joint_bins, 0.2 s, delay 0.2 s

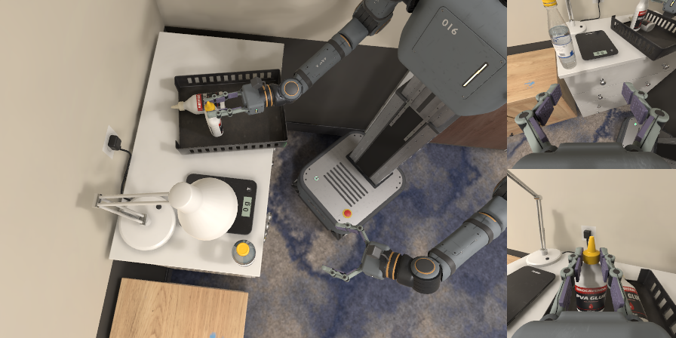R joints -22 11 105 -96 -29 -71, 512 -359 1115, 91 -42 2, -42 -91 -1, 28. L joints -4 23 102 77 -64 -66, 504 142 1092, 44 -77 -47, -87 -50 0, 102. Torso joints 941. Camera 721 95 2077, -19 -23 -95, -78 62 0

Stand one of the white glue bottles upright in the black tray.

112 115 136 94 125 151 42 128 128 128 128 128 128 245 128
